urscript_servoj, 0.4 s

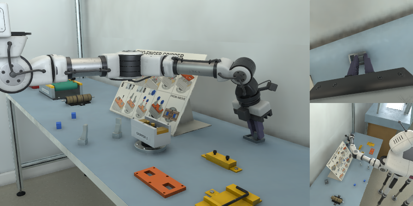R joints 1 90 91 62 -71 -77 -60, 884 -351 826, 39 -3 -92, -9 -100 0, 16. Torso joints 553. Base. Camera 108 -887 1141, 56 80 -24, 82 -57 0
servoj([0.0162, 1.5778, 1.5869, 1.0745, -1.2383, -1.3500, -1.0428])
rq_move(219)
set_torso([0.553])
set_base([0.000, 0.000, 0.0000])

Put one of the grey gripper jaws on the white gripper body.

servoj([-0.0515, 1.6380, 1.5539, 1.1949, -1.3017, -1.3861, -1.0888])
rq_move(255)
set_base([0.000, 0.000, 0.0001])
